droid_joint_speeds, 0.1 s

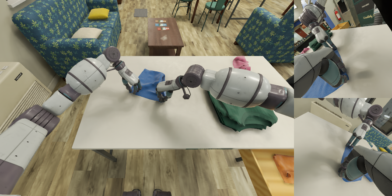R joints 80 53 -79 114 72 -47 -9, 602 -98 827, -1 1 -100, 40 91 0, 0, tips 21 48 154, 31 63 155, 6 61 155. L joints 67 31 -47 86 87 -90 -74, 674 94 821, -1 -2 -100, 41 91 -2, 12, tips 21 -39 153, 30 -71 155, 6 -72 154. Torso joints 475. Base. Head 0 55. Camera 190 0 1426, 57 0 -82, 0 -100 0

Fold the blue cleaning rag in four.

[0.00, 0.00, 0.00, 0.00, 0.00, 0.00, 0.00, 1.00, 0.000, 0.000, 0.000, 0.000, 0.000, 0.000, 0.000, 0.000, 0.000, 0.00, -0.01, 0.00, 0.01, -0.01, 0.00, 0.03, 0.97, 0.000, -0.012, 0.000, 0.000, 0.022, 0.000, 0.000, 0.015, 0.000, 0.000, 0.000, 0.000, 0.00, 0.00, 0.00]
